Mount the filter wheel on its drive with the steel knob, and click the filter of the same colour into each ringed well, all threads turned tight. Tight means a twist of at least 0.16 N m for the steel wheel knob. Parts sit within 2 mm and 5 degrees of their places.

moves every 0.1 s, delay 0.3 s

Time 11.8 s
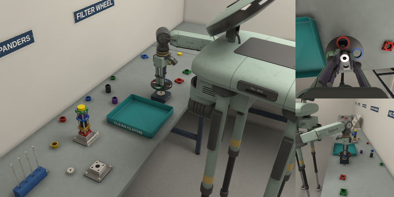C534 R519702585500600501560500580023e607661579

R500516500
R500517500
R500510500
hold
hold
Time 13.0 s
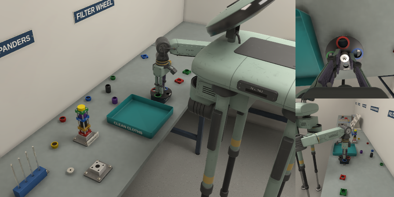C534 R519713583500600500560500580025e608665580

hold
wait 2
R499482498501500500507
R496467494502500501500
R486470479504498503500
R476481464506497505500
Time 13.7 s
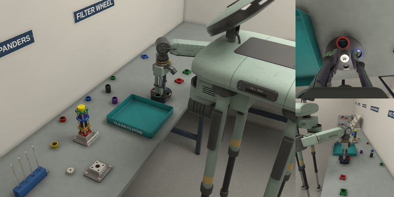C534 R519712583500600500560500580037e608665580

R470492455507497506500e479481506
R470498453506497507500e475481506
R469500453504497507500e471483508
R469501453502496507500e466484508
R468501453500496507500e457494513
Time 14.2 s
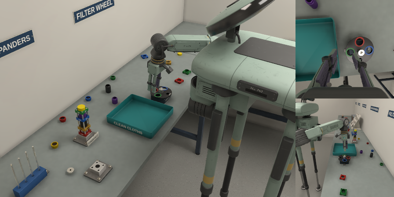C534 R508701568492599510557496582044e602656581

R468501453498496506500e450502516
R467500452497496506500e446500512
R468500453497496506500e442505510
R468500453497496507500e443503506
R468501453497496507500e441504502
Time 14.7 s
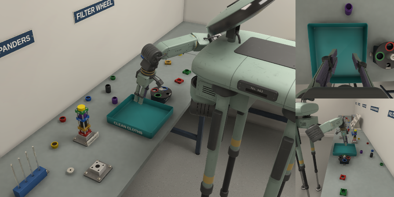C534 R492701543481597511551500586044e581650587

R468501453496496505500e438505496
R467500453496496503500e441501492
R467500454496496502500e440503487
R468500455496496502500e441509484
R468500454496496502500e445506480
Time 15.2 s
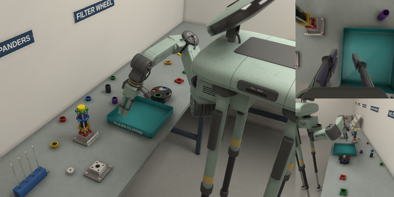C534 R475701518471595505545509589044e549650589

R467500454496496502500
R468500455497497502500
R468500455497497502500e458499470
R467500455497496502500e454514469
R467500455497496502500e456517467
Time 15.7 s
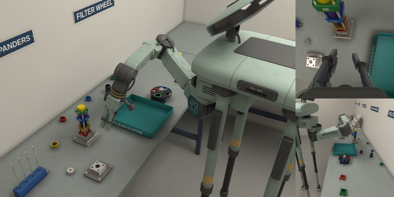C534 R457701494468595497538516591044e518651578

R467503454497496502500
R467506455497496502500
R469512458498497502500
R472519462498497502500
R479525471499497502500
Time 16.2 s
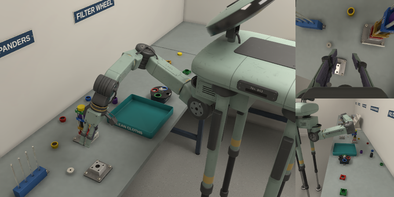C534 R440702469467594490532521592044e495655561

R487525484499498501500
R494515495
hold
hold
hold
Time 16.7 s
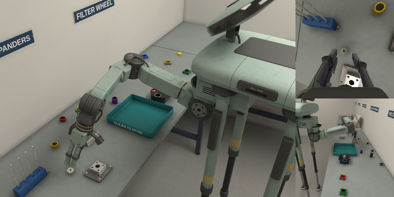C534 R429713454466593487528523593044e484660546

hold
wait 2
R497503498502499495500
R495507497504500490500
R493509496506500486500
R493509497507500485500
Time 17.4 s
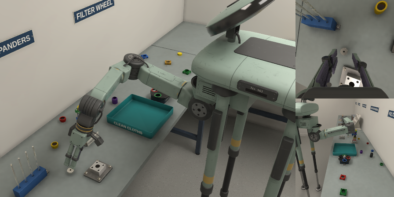C534 R429713454466593487527524593044e483661546

R493509497506500485500
R494510496505500486500
R496514497504500490500
R498516498503500494472
R499511500
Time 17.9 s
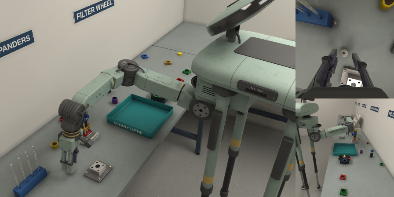C534 R425717453489599496531508595044e477663533

R499505500
R500501500500500500500
hold
hold
R502482502499500502500
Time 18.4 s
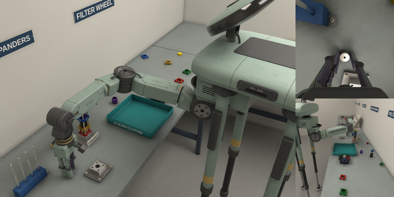C534 R424723452500600500531500595029e475666527

R506463507498500505500
R514455518497500509500
R521462529496500512500
R526471537496500513500
R531477541496500514500
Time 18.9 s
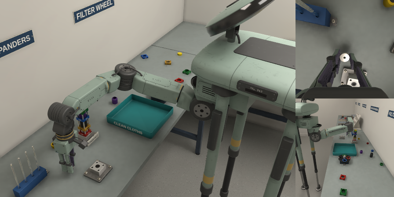C534 R425716453497600499531502595026e476662530

R533484543498500513500e539495556
R533489545499500511500
R533495546501501505500
R533498547503501501500
R533499547504501499500
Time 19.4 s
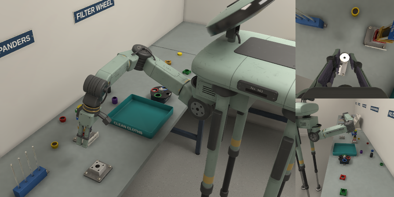C534 R440701472472596492529516594026e494654558

R533500548504501498500
R533500548504501498500
R534501548505501498500
R533500546505501498500
R533500547505501497500
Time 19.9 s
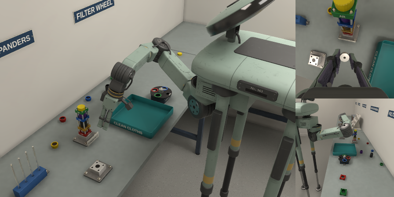C534 R457699496467594497529514595026e516655579

R533500547505501497500
R534501548505501497500
R533500548505501496500e558507509
R532500548505501494500e560499503
R533500548504501493500e563495497
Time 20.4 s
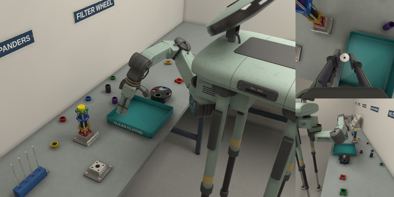C534 R475699521469595505530505595026e543661591

R533500547503501494500e563497493
R533499548502500493500e560495488
R533499548501500492500e554495485
R531500547499501491500e547493483
R531500548497501490500e540494483
